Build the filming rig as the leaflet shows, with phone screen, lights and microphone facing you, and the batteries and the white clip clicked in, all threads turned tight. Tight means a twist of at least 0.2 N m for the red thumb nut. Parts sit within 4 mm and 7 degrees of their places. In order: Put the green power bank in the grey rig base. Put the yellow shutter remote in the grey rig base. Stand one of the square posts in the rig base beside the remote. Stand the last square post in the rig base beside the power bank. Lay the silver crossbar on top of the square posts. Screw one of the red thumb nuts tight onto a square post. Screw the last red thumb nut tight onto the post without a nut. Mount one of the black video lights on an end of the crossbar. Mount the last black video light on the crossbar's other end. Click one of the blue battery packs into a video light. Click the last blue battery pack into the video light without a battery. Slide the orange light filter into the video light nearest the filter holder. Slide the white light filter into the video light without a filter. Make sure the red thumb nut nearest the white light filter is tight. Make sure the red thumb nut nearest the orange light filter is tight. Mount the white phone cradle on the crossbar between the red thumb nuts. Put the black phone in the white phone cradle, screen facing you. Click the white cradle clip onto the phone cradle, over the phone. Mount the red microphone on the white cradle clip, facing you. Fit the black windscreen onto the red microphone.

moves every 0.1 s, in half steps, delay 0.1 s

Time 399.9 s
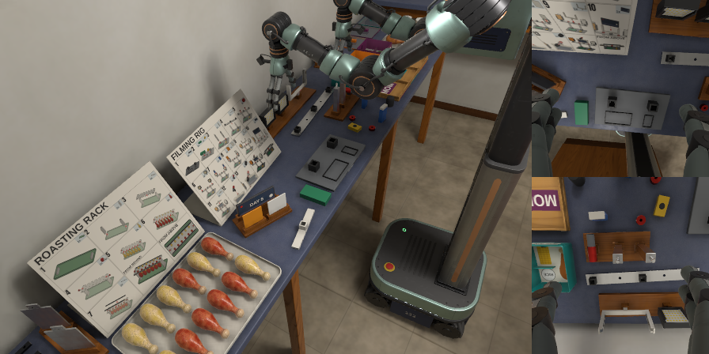C544 R561683610500600500449500414126t500425646i512574647m488574647e627650572 L499672532500600500551500586126t500575645i512426647m488426647e563639491

R501498498 L503498500
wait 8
L502498497
L498500496504500505500
L495502494507498510500
L493502490510496517500
L490502486514496522500
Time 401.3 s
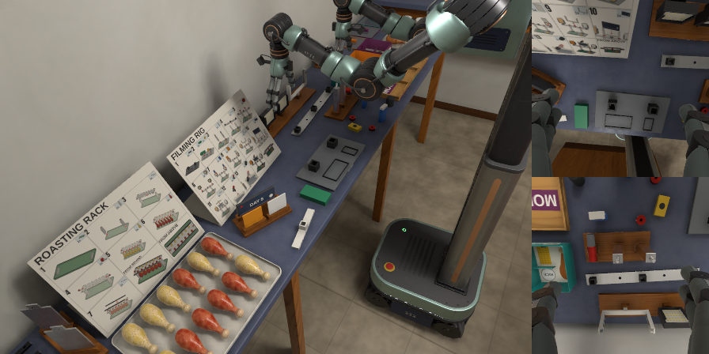C544 R561683610500600500449500414126t500425646i512574647m488574647e627650572 L498673531495600503550499587126t500575645i512426647m488426647e565642489

L489500480516496529500
L491498479517496532500
L493494475517496532500
R503498500 L495492472519496533500
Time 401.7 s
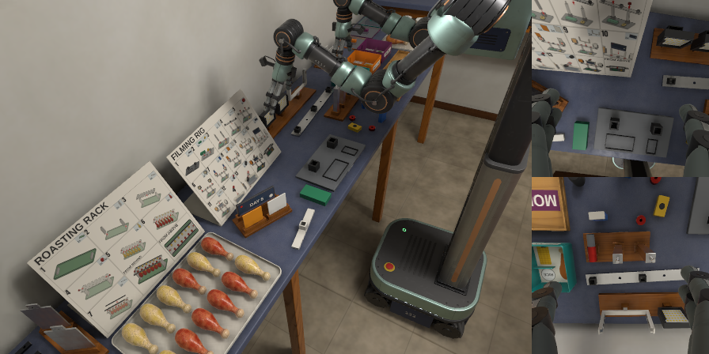C544 R561683610500600500449500414126t500425646i512574647m488574647e627650572 L495673528474596514547499588126t500575645i512426647m488426647e574651481

L500488468517498534500
L506484467515498535500
L511480466515498535500
L517478463515500535500
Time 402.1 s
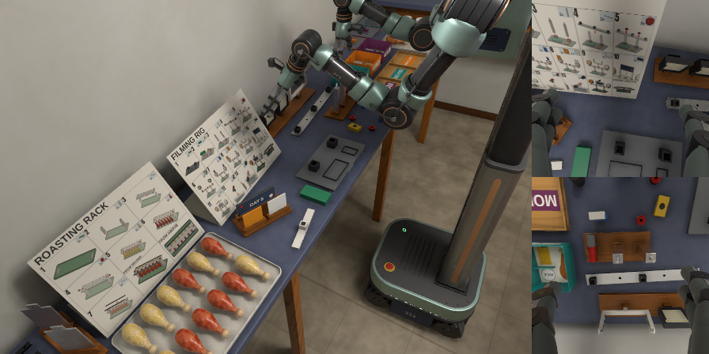C544 R561683610500600500449500414126t500425646i512574647m488574647e627650572 L494670522451584525546500589126t500575645i512426647m488426647e586658471

L522474462515500535500
L528472461515502535500
L537470462515504535500
L542468461512504535500
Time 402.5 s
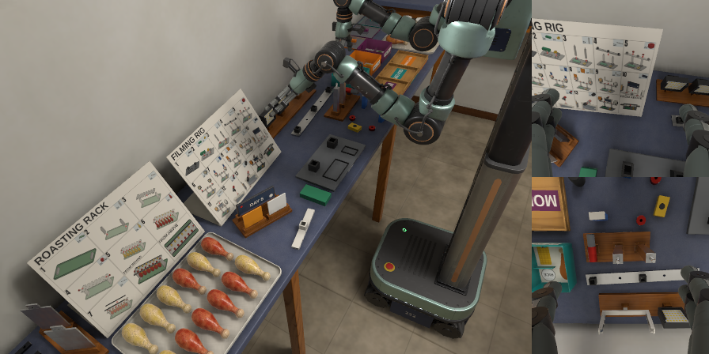C544 R561683610500600500449500414126t500425646i512574647m488574647e627650572 L499664514432565533546503589126t500575645i512426647m488426647e602662456

L550468464512506535500
L555470468513508534500
L561474472513512534500
L565476475511514532500
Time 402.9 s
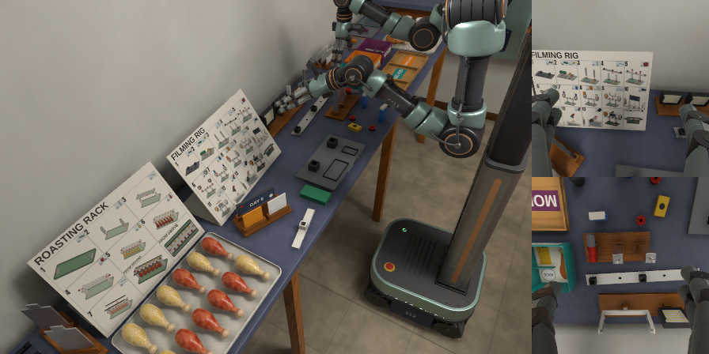C544 R561683610500600500449500414126t500425646i512574647m488574647e627650573 L509657507420543542550507587126t500575645i512426647m488426647e621659439

L561478479514514529500
L551480487512514525500
L535482495509512519500
L520484499507508515500
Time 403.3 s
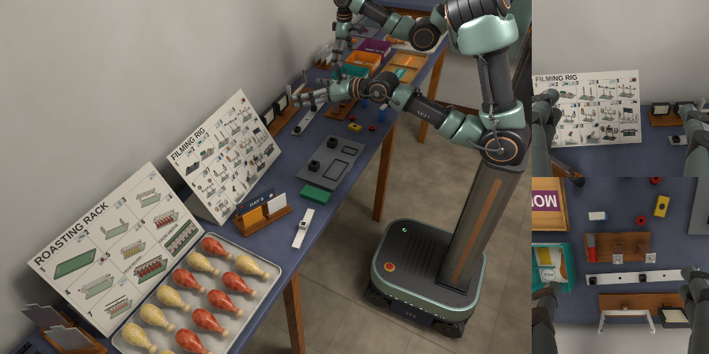C544 R561683610500600500449500414126t500425646i512574647m488574647e627650573 L521652503419523553557511582126t500575645i512426647m488426647e632651425

L509490501504504508500
hold
hold
hold
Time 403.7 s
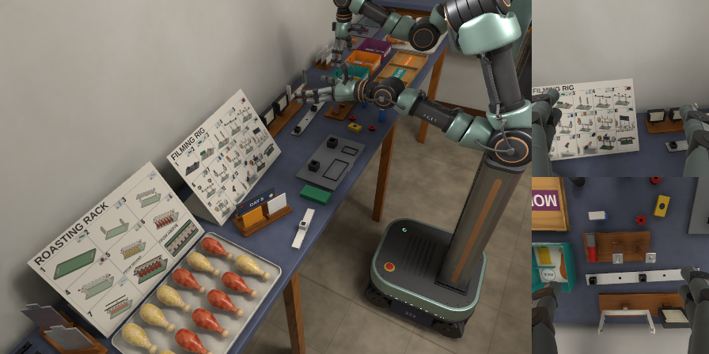C544 R561683610500600500449500414126t500425646i512574647m488574647e627650573 L522651504419518556558511581126t500575645i512426647m488426647e633650423

hold
hold
L504498498
hold
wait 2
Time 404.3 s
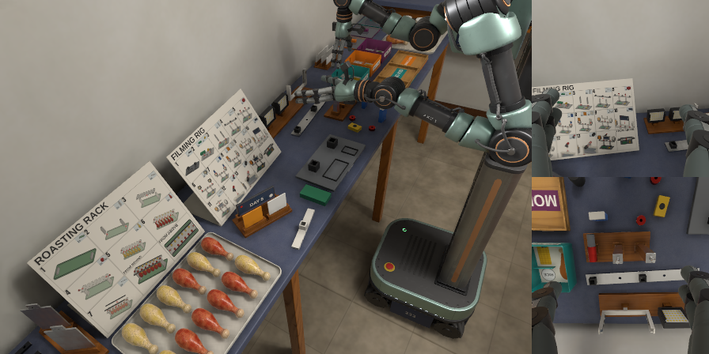C544 R561683610500600500449500414126t500425646i512574647m488574647e627650573 L523651503419518556558511581126t500575645i512426647m488426647e633650423

B500502500
B500507500
B499514500
B499522500
B498531500
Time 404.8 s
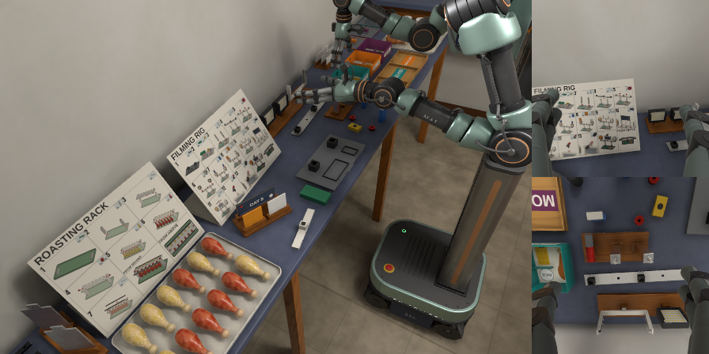C544 R560683607500600500449500414126t500425646i512574647m488574647e624650568 L521650501419518556558511581126t500575645i512426647m488426647e631650418

B498537500
B497544500
B497550500
B497556500
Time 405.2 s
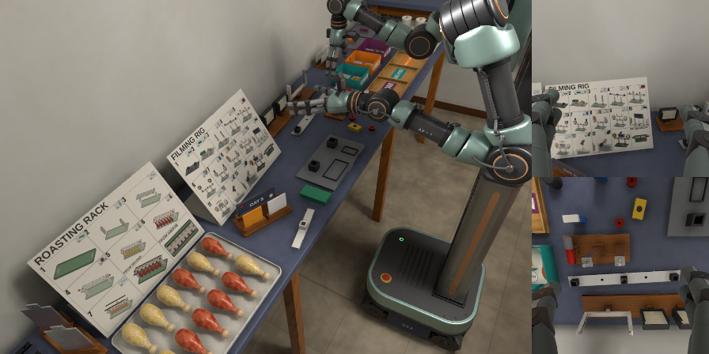C544 R552683592500600500449500414126t500425646i512574647m488574647e616650551 L513651485419518556558511581126t500575645i512426647m488426647e622650402

B497558500
B497564500
B497566500
B496571500
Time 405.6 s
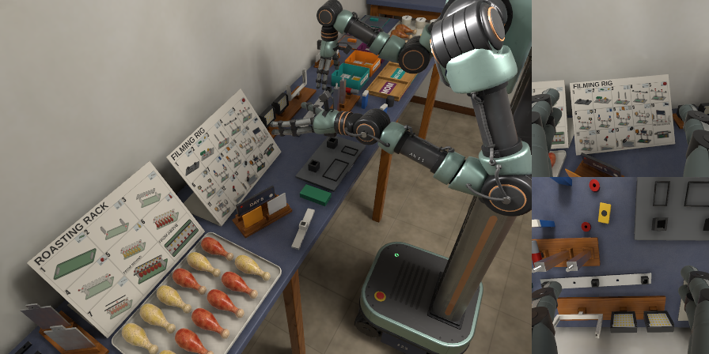C544 R540683569500600500449500414126t500425646i512574647m488574647e603650528 L501651462419518556558511581126t500575645i512426647m488426647e610650378

B496572499
B496573499
B496572500
B496571501
